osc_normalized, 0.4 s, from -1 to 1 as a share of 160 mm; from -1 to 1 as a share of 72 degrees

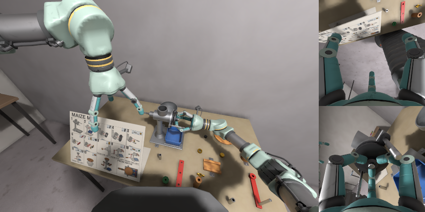R 585 -87 968, 25 97 -1, 0 -1 -100, 23, tips 0 -20 131, 17 10 132, -17 10 132. L 399 147 1199, 0 0 -100, 0 -100 0, 142, tips 0 82 147, 71 -41 147, -71 -41 147. Base. Camera 112 0 1467, 76 1 -65, 1 -100 0

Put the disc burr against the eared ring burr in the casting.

[0.004, 0.024, 0.000, 0.000, 0.000, 0.000, 0.88, 0.000, -0.065, 0.044, 0.102, 0.054, 0.084, -0.099, 0.056, 0.075, 0.000, 0.000, 0.000, 0.000, 0.000, 0.000, -1.00, 0.000, 0.000, 0.000, 0.000, 0.000, 0.000, 0.000, 0.000, 0.000, 0.000, 0.000, 0.000]
